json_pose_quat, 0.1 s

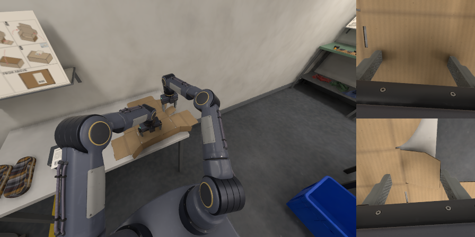R 659 -273 48, 0 4 -100, 5 -100 -4, 81. L 543 -91 17, 22 0 -98, 1 -100 0, 110. Base. Camera 43 -37 664, 60 -30 -74, -45 -90 0
{"right": {"position": [0.659, -0.273, 0.048], "rotation": [0.022, -0.999, -0.026, 0.000], "gripper": 0.081}, "left": {"position": [0.543, -0.091, 0.017], "rotation": [0.000, -0.994, -0.005, -0.111], "gripper": 0.110}, "base": [0.000, 0.000, 0.000]}

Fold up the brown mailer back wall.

{"right": {"position": [0.659, -0.269, 0.057], "rotation": [0.031, -0.999, -0.028, 0.001], "gripper": 0.080}, "left": {"position": [0.540, -0.091, 0.004], "rotation": [0.002, -0.995, 0.001, -0.104]}}
